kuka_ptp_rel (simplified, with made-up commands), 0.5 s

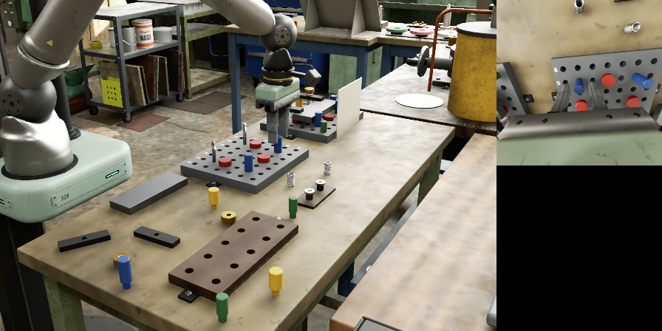R joints -20 32 20 96 -13 54 45, 486 303 61, 0 0 -100, 0 -100 0, 34. Torso joints 462. Base. Camera 1055 -666 483, -51 76 -40, 83 55 -2

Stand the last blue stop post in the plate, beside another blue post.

PTP_REL {A1 9.01, A2 -7.12, A3 -0.27, A4 4.86, A5 3.02, A6 1.85, A7 -10.19}
